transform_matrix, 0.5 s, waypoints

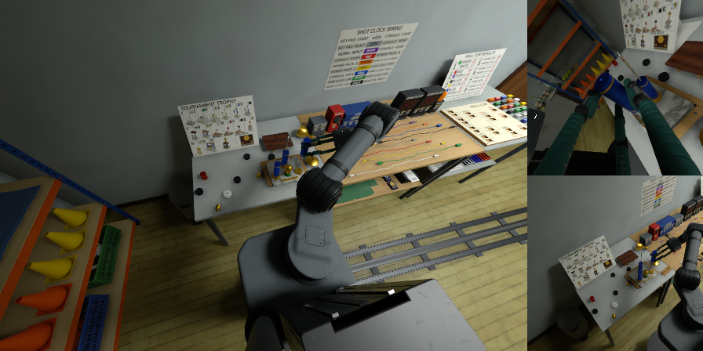R 496 -204 994, 28 90 -35, 96 -29 0, 48. Base. Head -17 56. Camera 8 148 1613, 53 -16 -83, -29 -96 0
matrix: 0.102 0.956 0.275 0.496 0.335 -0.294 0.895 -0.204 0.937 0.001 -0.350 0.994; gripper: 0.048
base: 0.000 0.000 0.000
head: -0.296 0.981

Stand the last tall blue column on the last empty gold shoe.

matrix: 0.101 0.956 0.276 0.496 0.336 -0.294 0.895 -0.204 0.936 0.002 -0.351 0.927; gripper: 0.044
